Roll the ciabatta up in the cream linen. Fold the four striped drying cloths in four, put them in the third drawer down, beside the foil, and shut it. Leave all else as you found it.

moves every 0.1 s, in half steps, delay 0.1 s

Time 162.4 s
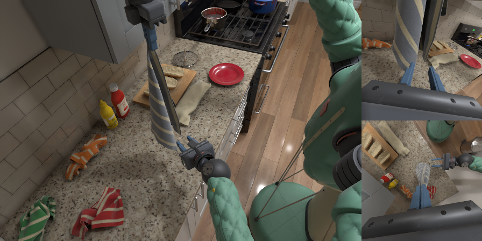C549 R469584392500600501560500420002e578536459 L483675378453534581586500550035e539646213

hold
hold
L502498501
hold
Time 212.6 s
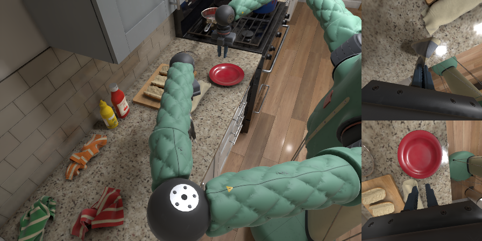C549 R535680514501600500588499453020e646616574 L488671415500600500595500532003e488602290

L514498534500524500500e487502548
L514498536500524500500
L516496535502524501500
L516498535502524501500
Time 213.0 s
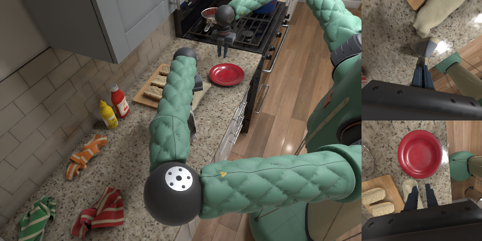C549 R535680514501600500588499453020e646616574 L491671423500600500599500515003e485602298

L514498534500524500500
L512500533500522500500
L514500534500522500500e490506549
L514500534500524500500e492504552
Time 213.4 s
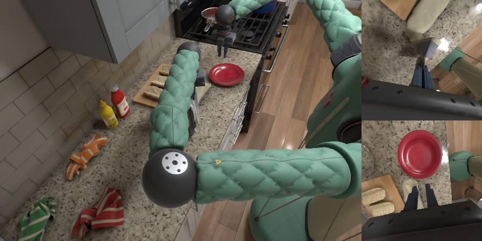C549 R535680514501600500588499453020e646616574 L493671431500600500600500498003e484602307

L516500537502524501500
L514502536502522501500
L514502536500524500500
L514500534500524500500
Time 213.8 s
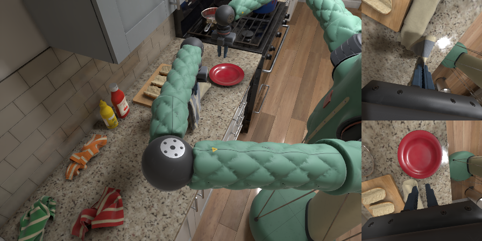C549 R535680514501600500588499453020e646616574 L496672440500600500598500480003e482603316

L514500534502522501500
L516502537502522501500e495508547
L516502535500522500500
L513502531500522500500
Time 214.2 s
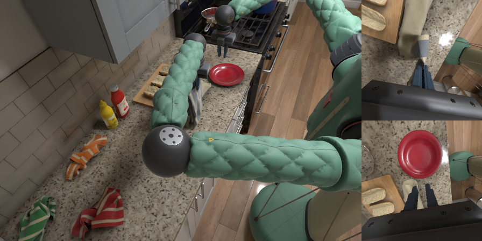C549 R535680514501600500588499453020e646616574 L499673448500600500593500463003e482604324

L511502525500518500500
L508500515500510500500
L504498506502506501500
L503496499
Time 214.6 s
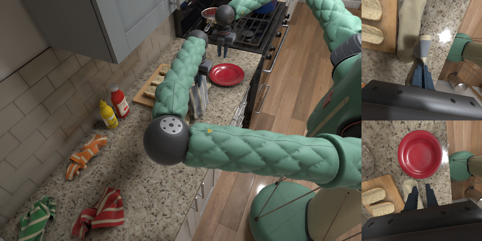C549 R535680514501600500588499453020e646616574 L501674454500600500589500454003e482605329

hold
hold
hold
hold
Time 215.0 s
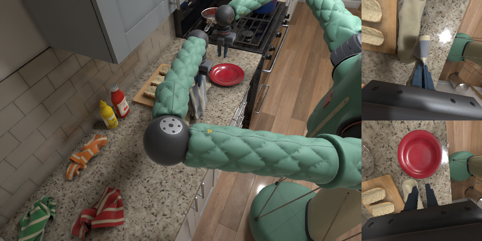C549 R535680514501600500588499453020e646616574 L501674454500600500588500453003e482605329

hold
hold
hold
hold
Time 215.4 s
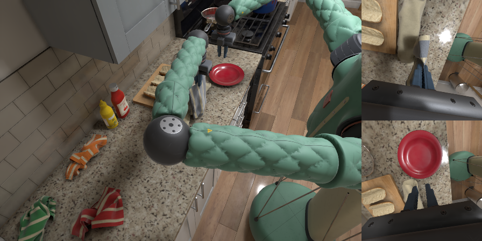C549 R535680514501600500588499453020e646616574 L501674454500600500588500453003e482605329

hold
hold
hold
hold
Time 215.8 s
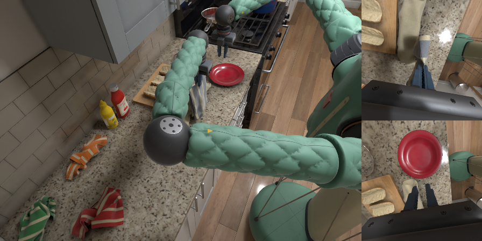C549 R535680514501600500588499453020e646616574 L501674454500600500588500453003e482605329

hold
hold
hold
hold
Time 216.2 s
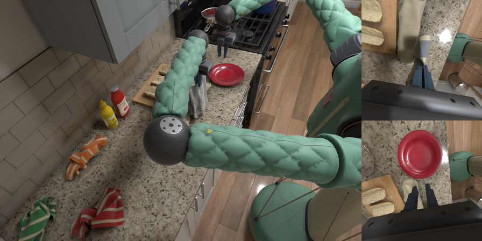C549 R535680514501600500588499453020e646616574 L501674454500600500588500453003e482605329

hold
hold
hold
hold
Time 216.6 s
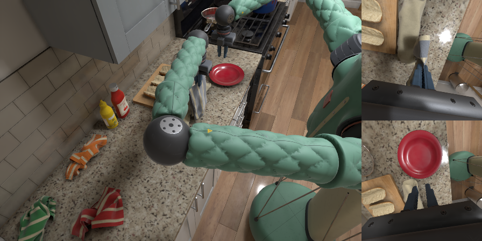C549 R535680514501600500588499453020e646616574 L501674454500600500588500453003e482605329

hold
hold
hold
L504504501
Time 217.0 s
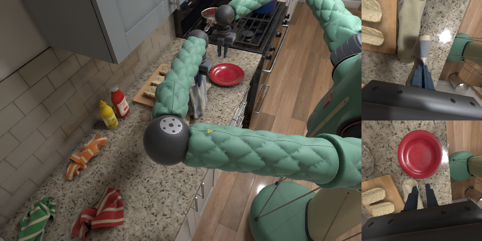C549 R535680514501600500588499453020e646616574 L501674454500600500588500453003e482605329

L506510506499500502500
L508518513501500504500
L511526518
L512530516503500503500
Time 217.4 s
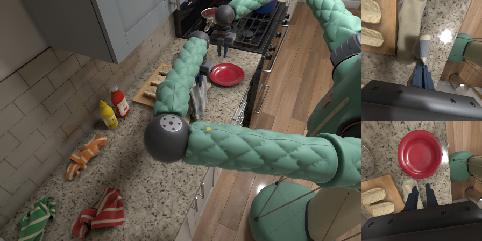C549 R535680514501600500588499453020e646616574 L502677456498600500588502453003e481607333

L511530512503500505500e498516527
L509530505504500508500e499512523
L506528500504500508500e498514514
L511526493506500508500
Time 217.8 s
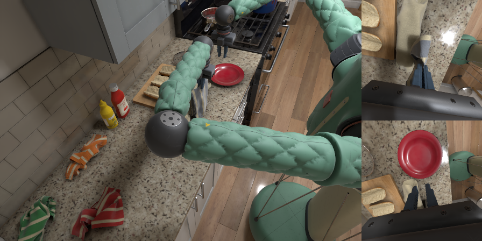C549 R535680514501600500588499453020e646616574 L504685459494600503588507453003e481609335

L516526490505500510500
L521526488505500510500
L524526485505500510500
L526526483505500510500
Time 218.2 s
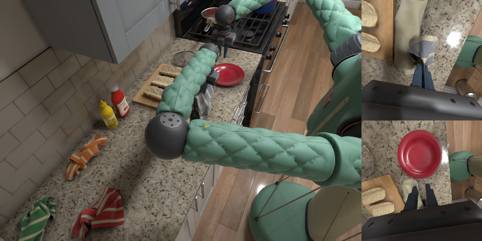C549 R535680514501600500588499453020e646616574 L508691457487599506588514454003e481610335

L531524483505500510500
L531524483505502510500
L531524483505502510500e499508510
L529524482507500511500e499506508
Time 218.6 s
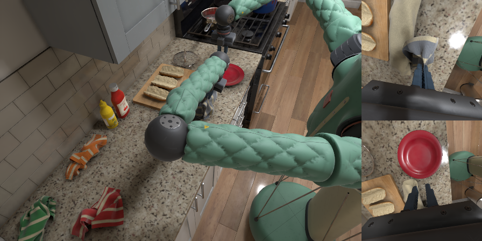C549 R535680514501600500588499453020e646616574 L514697454479597510586523454003e480611335

L526522483507500511500
L526524485506500513500
L526524485506500513500
L526524485506500513500
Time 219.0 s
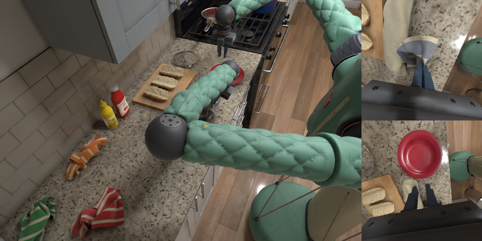C549 R535680514501600500588499453020e646616574 L519703451471595515583533456003e480612336

L526524485506500513500
L526522485506500513500
L526522485506500513500
L526522485506500513500
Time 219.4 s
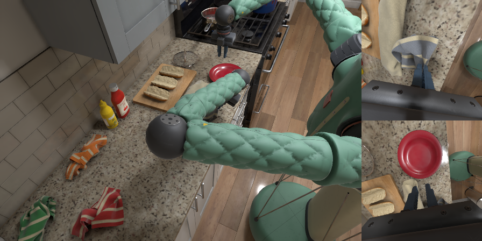C549 R535680514501600500588499453020e645616574 L525709448462591520580542458003e480615340

L526520485506500513500
L526520483506500513500e500516525
L526520483506500513500
L528518484506500513500
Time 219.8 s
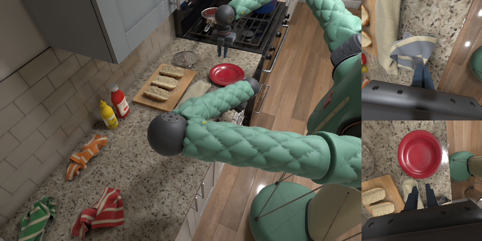C549 R535680514501600500588499453020e645615574 L530714445454586524576552460003e480619345

L528518484506500513500
L528516484508500515500
L528516484508500515500
L528516484508500515500
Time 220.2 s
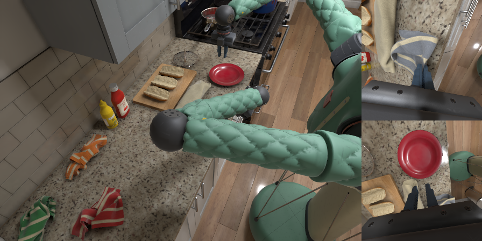C549 R535680514501600500588499453020e645615574 L536718442446579529570561463003e481624352

L526514485506500513500e505520535
L521510486505500510500
L514506490504498508500
L508500494
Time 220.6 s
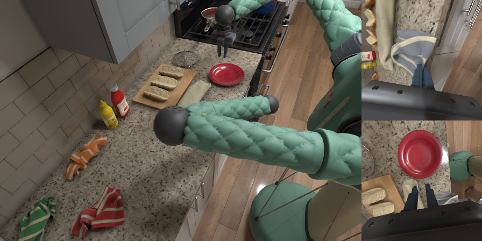C549 R535680514501600500588499453020e645615574 L541722440439572532564569467003e482628358

hold
hold
L501498498
hold
hold
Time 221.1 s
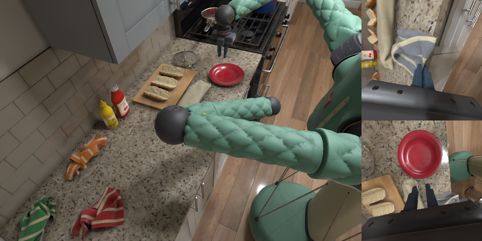C549 R535680514501600500588499453020e645615574 L541722440439572532564569467003e482628359

R500498487500500500488
R495502475
R491506462
R488508452
R485510447
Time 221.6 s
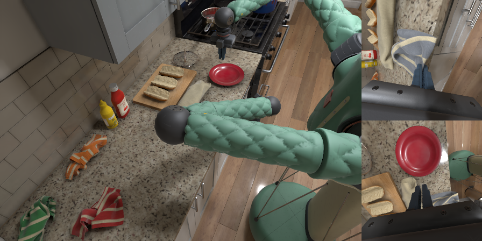C549 R533682508501600500588499453006e639614573 L541722440439572532564569467003e482628358

R485512443
R485512443e443486488
R487514443
R487512443
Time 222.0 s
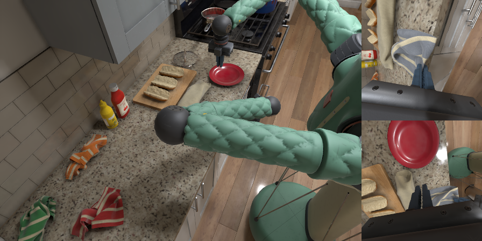C549 R530685496501600500588499453006e628611571 L541722440439572532564569467003e482628359

R485514443501500503500
R482514444
R482516444e435494479
R482516444e434494477
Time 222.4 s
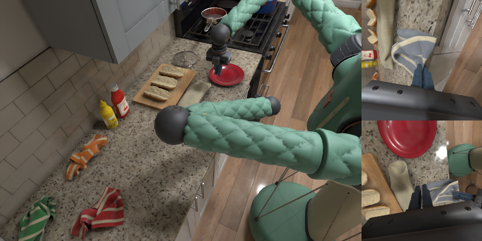C549 R526689484500600500588500453006e615609567 L541722440439572532564569467003e482628359

R482516446e438498478
R482516446e440502479
R484516446e438504476
R482516446e437504474
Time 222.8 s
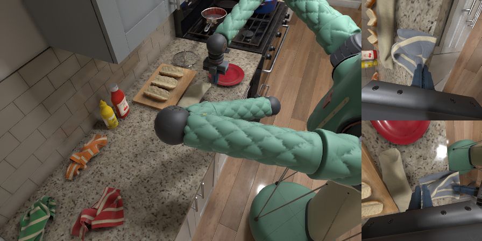C549 R521693473500600500588500453006e602608562 L541722439439572532564569467003e482628359

R480518443e434508470
R477518440e431510467
R476516436e428508462
R476518436e431508461
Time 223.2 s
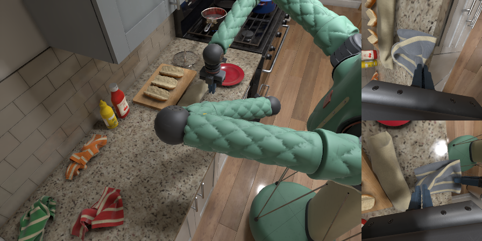C549 R516698461500600500588500453006e588608555 L541722440439572532564569467003e482628359

R475518435e431510459
R477520440e435514460
R479522447
R484524459
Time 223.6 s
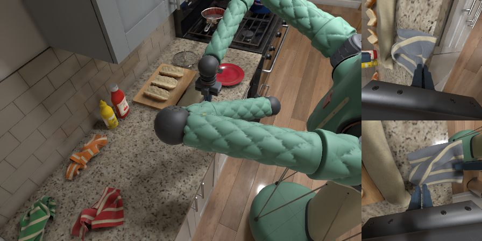C549 R511703448500600500588500453006e575609547 L541722439439572532564569467003e482628359

R489528467
R496534480
R499540489
R502548494e480532489
